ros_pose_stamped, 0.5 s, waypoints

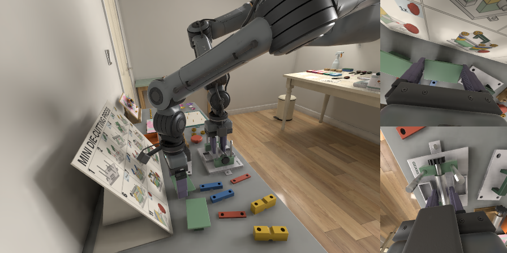R 383 -1 47, 0 0 -100, 100 0 0, 30. L 572 136 44, 0 0 -100, 13 -99 0, 87. Base. Camera 606 572 439, -18 -89 -42, -97 23 -7
right_pose: {position: {x: 0.3834, y: -0.0005, z: 0.0475}, orientation: {x: 0.707, y: 0.708, z: -0.001, w: 0.002}}
right_gripper: {position: 0.0296}
left_pose: {position: {x: 0.5718, y: 0.1365, z: 0.0441}, orientation: {x: 0.998, y: 0.063, z: 0.000, w: 0.001}}
left_gripper: {position: 0.0869}
base: {forward: 0.0000, left: 0.0000, turn_left: 0.000}

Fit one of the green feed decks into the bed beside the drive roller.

right_pose: {position: {x: 0.3853, y: -0.0016, z: 0.0704}, orientation: {x: 0.707, y: 0.707, z: 0.000, w: 0.001}}
right_gripper: {position: 0.0403}
left_pose: {position: {x: 0.5715, y: 0.1364, z: 0.0444}, orientation: {x: 0.998, y: 0.063, z: 0.000, w: 0.001}}
left_gripper: {position: 0.0757}
